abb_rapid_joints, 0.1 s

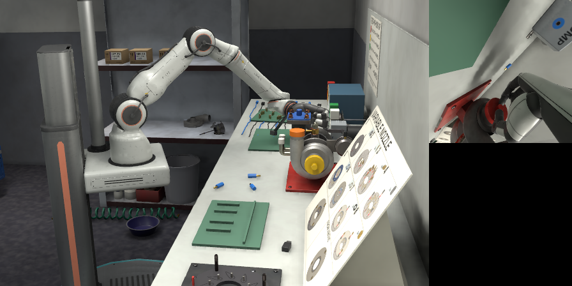R joints -10 44 90 -115 89 2, 694 -178 919, -27 -96 -1, 91 -26 -31, 4, tips 25 49 154, 27 84 157, 9 64 89, -14 61 79, -32 60 72. Torso joints 427. Base. Camera 28 -1835 1450, 17 94 -30, 98 -19 -3
MoveAbsJ [-9.7,43.8,90.1,-115.1,89.4,2.0], vmax, fine, tool0;
g_MoveTo 3.9;
Set_thumb [25.1,48.9,154.1];
Set_index [26.5,84.2,157.1];
Set_middle [8.8,64.0,88.8];
Set_ring [-14.2,61.3,79.2];
Set_little [-31.6,59.9,72.0];
Set_torso [426.8];
Set_base [0.0,0.0,0.0];

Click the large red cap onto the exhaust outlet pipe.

MoveAbsJ [-9.8,43.7,90.2,-115.0,89.3,2.0], vmax, fine, tool0;
g_MoveTo 5.9;
Set_thumb [25.6,47.0,154.1];
Set_index [27.0,85.7,156.5];
Set_middle [8.9,63.6,89.0];
Set_ring [-14.3,61.6,79.0];
Set_little [-30.8,59.3,72.3];
Set_base [0.0,-0.1,0.0];
